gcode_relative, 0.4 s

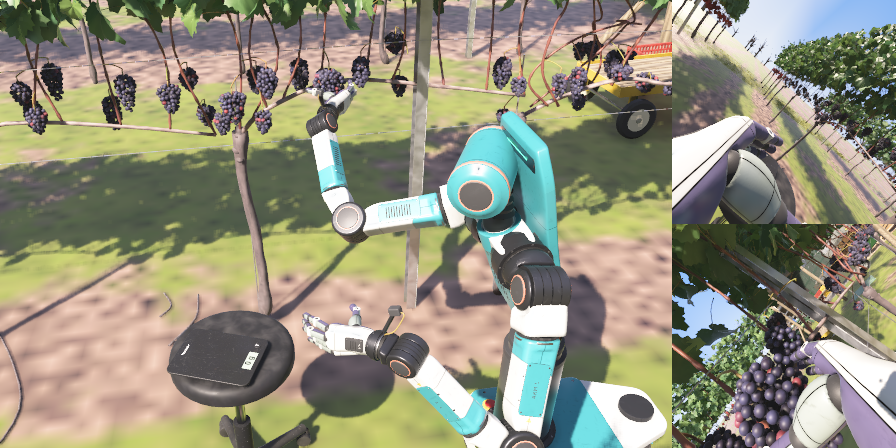R 433 -756 1009, 26 -96 14, -97 -26 0, 93, tips 15 -25 115, 21 117 111, 4 118 115, -12 117 113, -29 113 90. L 558 70 779, 19 -97 -13, -98 -19 -4, 93, tips 15 10 122, 21 -103 119, 4 -105 123, -13 -106 119, -28 -102 98. Camera 700 1219 1748, -12 -84 -53, -99 15 -2

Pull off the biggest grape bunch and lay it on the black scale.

T1 G91 G1 X2.1 Y-5.3 Z0.1
T1 M100 (thumb) -0.1 2.7 1.0
T1 M100 (index) -0.1 -6.1 4.3
T1 M100 (middle) 0.0 -6.4 4.1
T1 M100 (ring) 0.1 -5.3 3.1
T1 M100 (little) 0.3 -5.1 5.0
